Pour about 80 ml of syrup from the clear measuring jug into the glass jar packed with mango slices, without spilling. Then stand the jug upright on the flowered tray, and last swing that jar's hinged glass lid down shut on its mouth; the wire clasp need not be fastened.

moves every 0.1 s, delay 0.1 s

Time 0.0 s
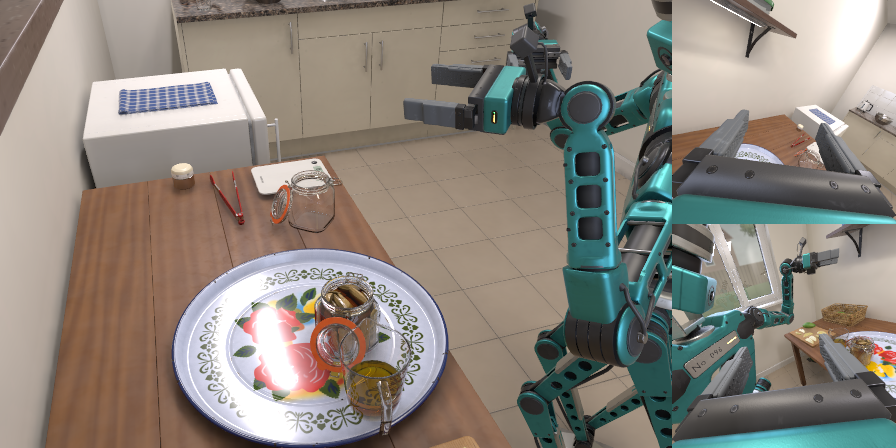C534 R608599536488507401401505512094e654657594 L532573441412507547545484588094e592636388

hold
R500502500 L500502500
R500507500e500507500 L500507500e500507500
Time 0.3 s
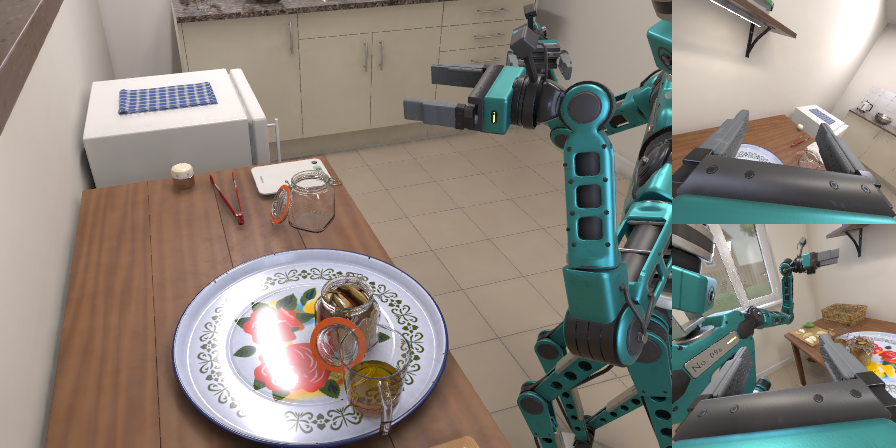C534 R608599536488507401401505512094e654657594 L532573441412507547546484588094e592636388

R500514500e499515500 L500514500e500514499
R500520500e500520500 L500520500e500520500
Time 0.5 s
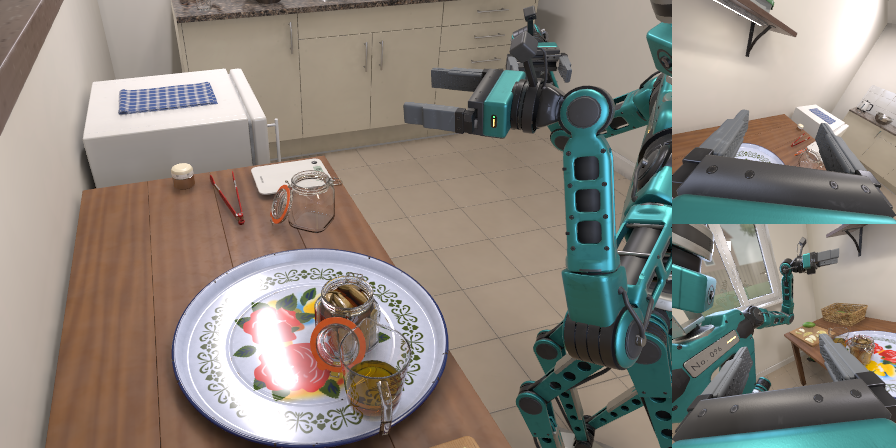C534 R608602536488507401401505512094e654659594 L532575441412507547545484588094e592638388

R500524500e503523499 L500525500e500525502
R500525500e503523499 L500525500e501526502
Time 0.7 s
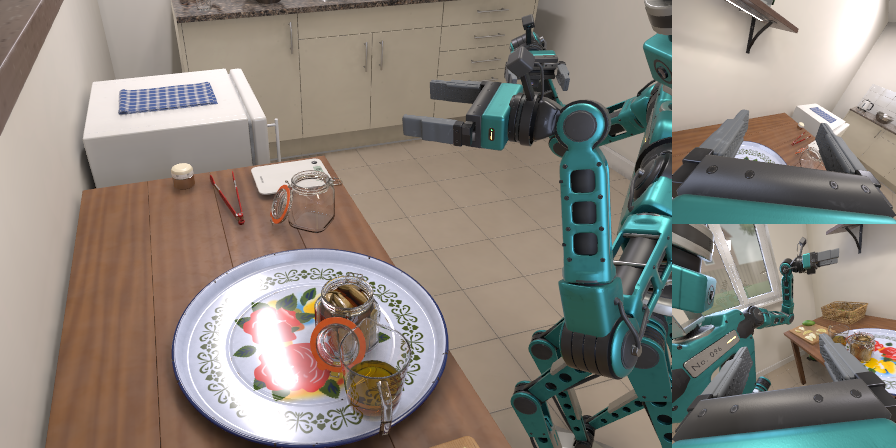C534 R608607536488507401401505512094e654663594 L532580441412507547545484588094e592642388

R500522500e501521500 L500521500e500521501
R500519500e499519500 L500519500e500519500
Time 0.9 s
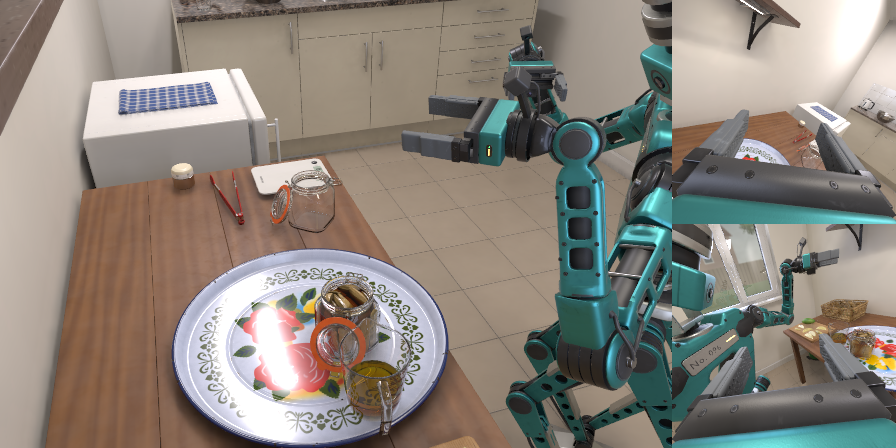C534 R608612536488507401401505512094e655668594 L532586441412507547545484588094e592648389

R500519500e499519500 L500519500e500519500
R500519500e500519500 L500519500e500519500
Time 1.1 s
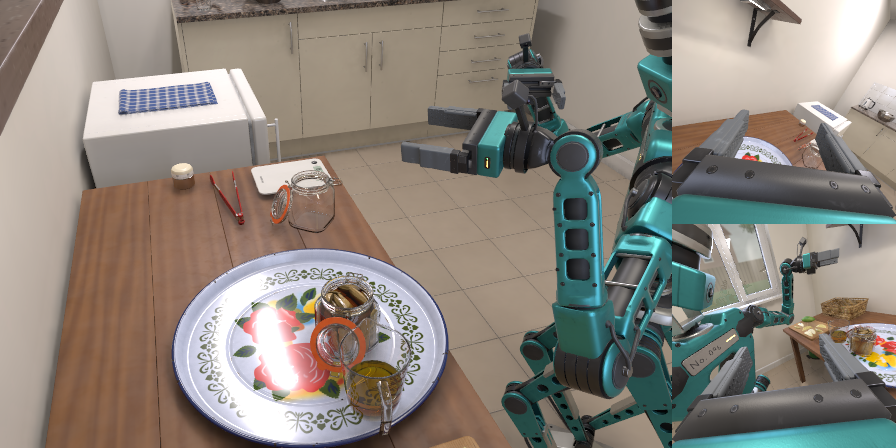C534 R608617536488507401401505512094e655673594 L532590441412507547545484588094e592653389

R500519500e500519500 L500519500e500519500
R500518500e499518501 L500518500e500518499
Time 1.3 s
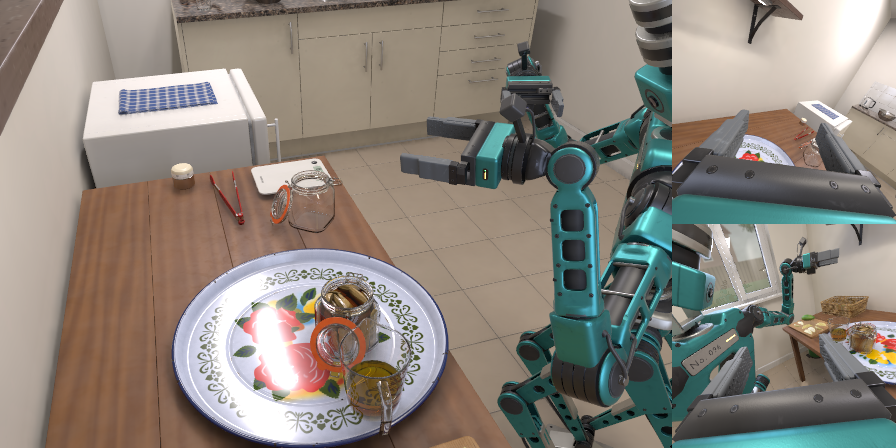C534 R608621536488507401401505512094e655677594 L532594441412507547545484588094e592657389

R500519500e499519501 L500519500e500519499
R500520500e500520500 L500520500e500520500
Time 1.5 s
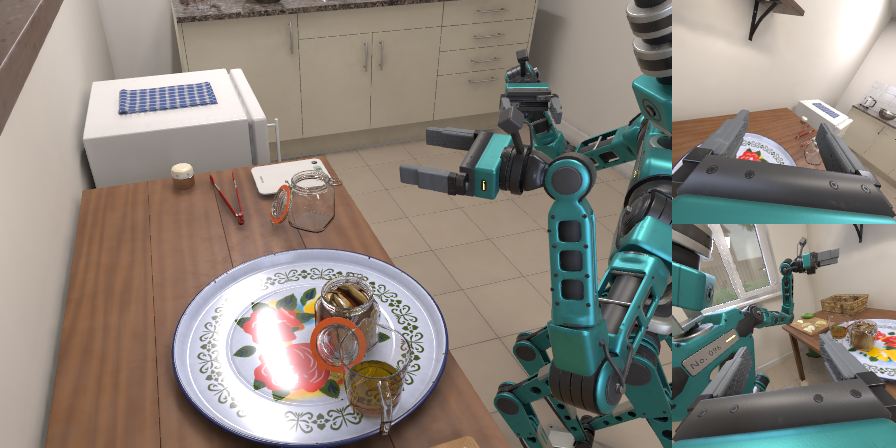C534 R608625536488507401401505512094e655681594 L532598441412507547545484588094e592661389

R500519500e499519500 L500519500e500519500
R500514500e497516501 L500515500e499514497
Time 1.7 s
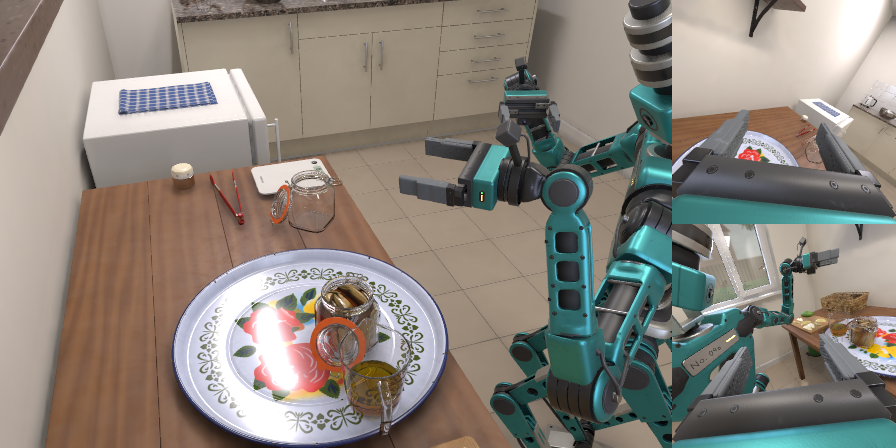C534 R608630536488507401401505512094e655686594 L532603441412507547545484588094e592666389

R500507500e496510501 L500508500e499506497
R500502500
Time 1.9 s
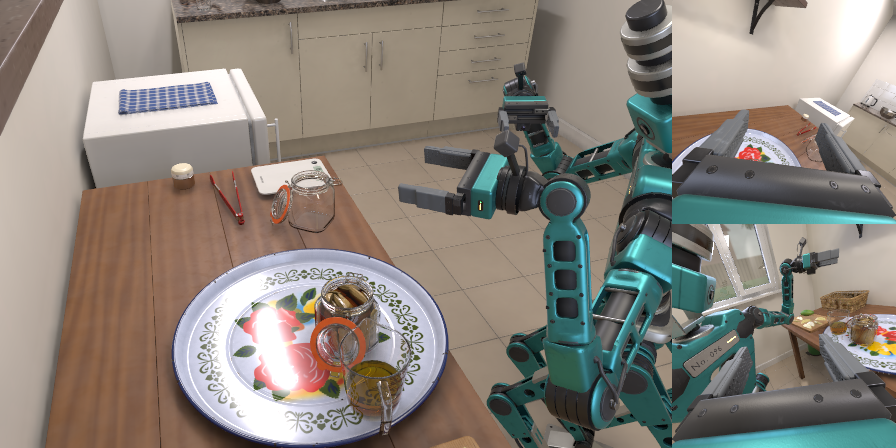C534 R608632536488507401401505512094e655689594 L532606441412507547545484588094e592669388

hold
hold
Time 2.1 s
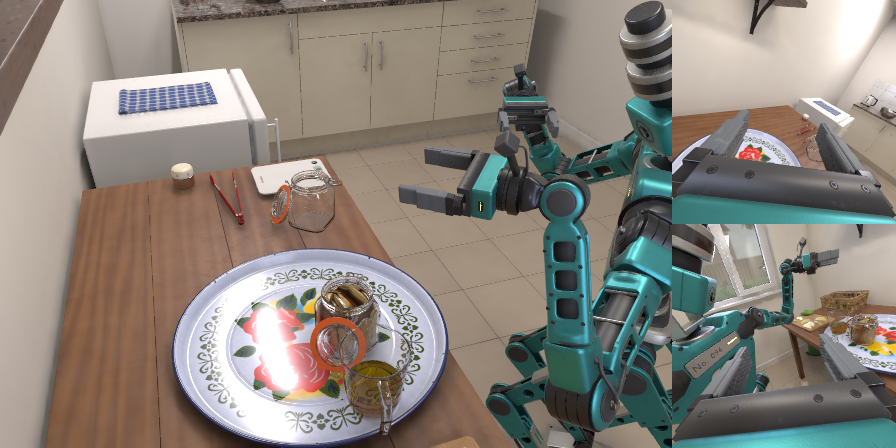C534 R608632536488507401401505512094e654690594 L532606441412507547545484588094e592669388

hold
L500502499500500500494
L499509493499498497500
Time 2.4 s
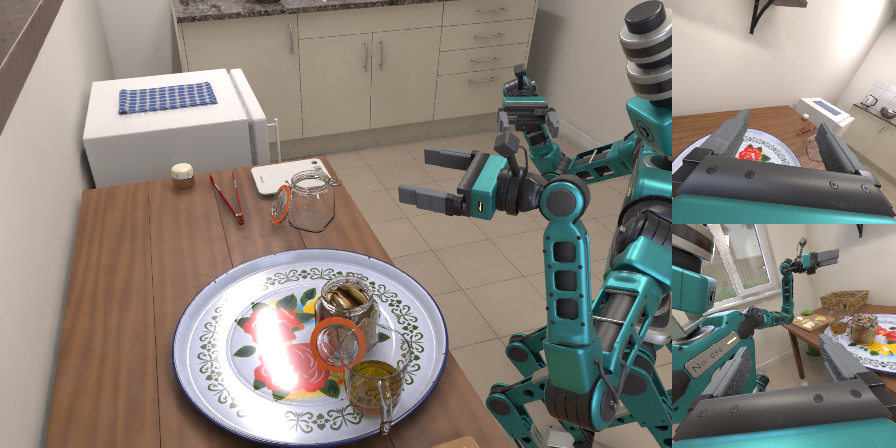C534 R608632536488507401401505512094e654690594 L532606441412507547545484588094e592669388

L499518485498495494483
L499528477496493491500
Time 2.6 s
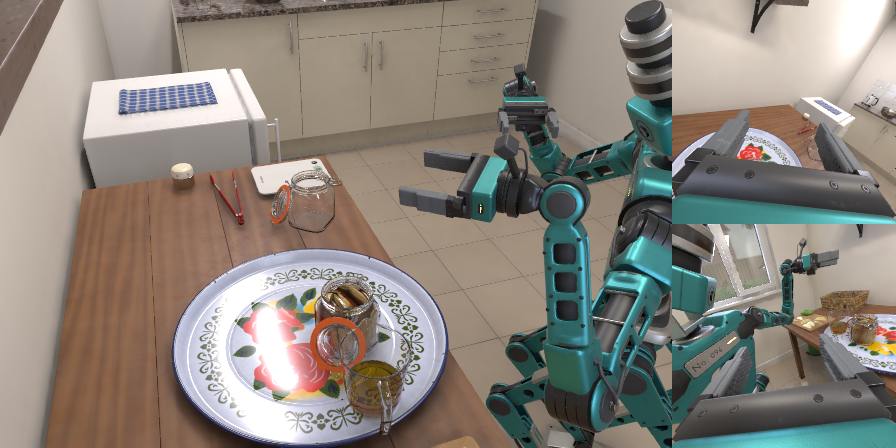C534 R608632536488507401401505512094e654690594 L531607439412509546544484588088e592670388

L498536471495491489485
L498541467495490487500
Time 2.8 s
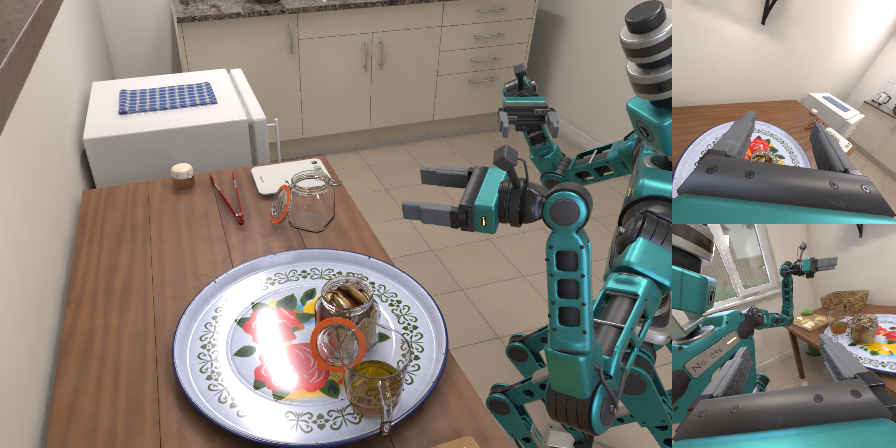C534 R608632536488507401401505512094e654690594 L531613435410516541538484591077e593673389

L499543465495489486484
L499544465494488486500
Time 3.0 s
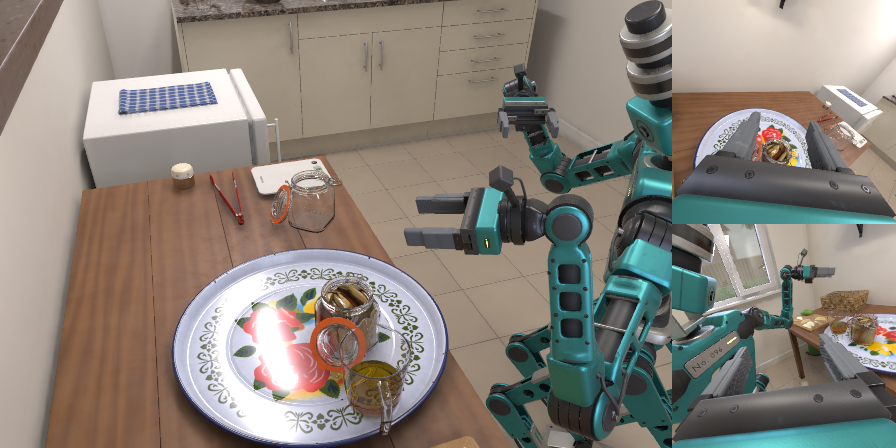C534 R608632536488507401401505512094e654690594 L531622427409526533530484594064e596678390

L499544465494488486485
L499543466495489486500
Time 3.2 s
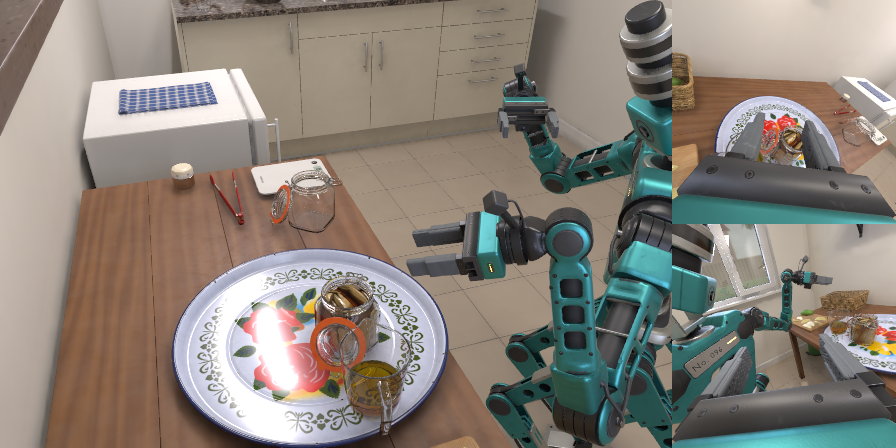C534 R608632536488507401401505512094e654690594 L531632420410536524520485597052e598681390

L500541468495490487496
L500538472495491489500
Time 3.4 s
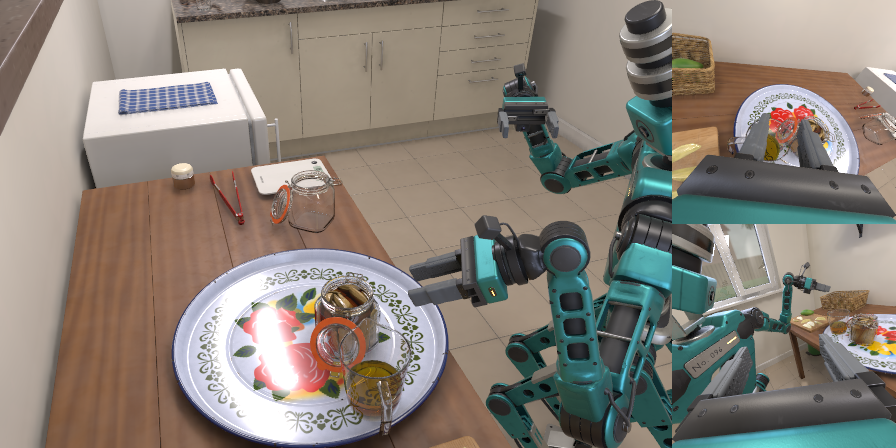C534 R608632536488507401401505512094e654690594 L531641412413546515510487599040e602685391

L500535476496492490500e519506495
L501534478496493490500e522502491
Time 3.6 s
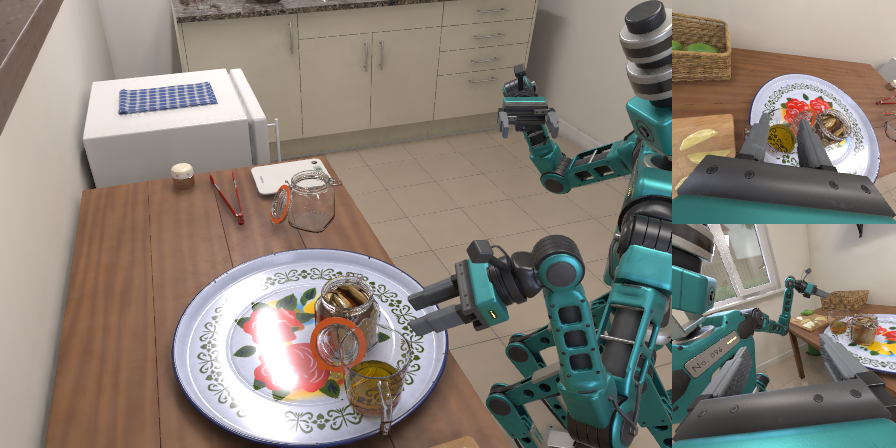C534 R608632536488507401401505512094e654690594 L531650405416554507502490600039e605687391

L501534479496493491500e520504494
L500533480497493492500
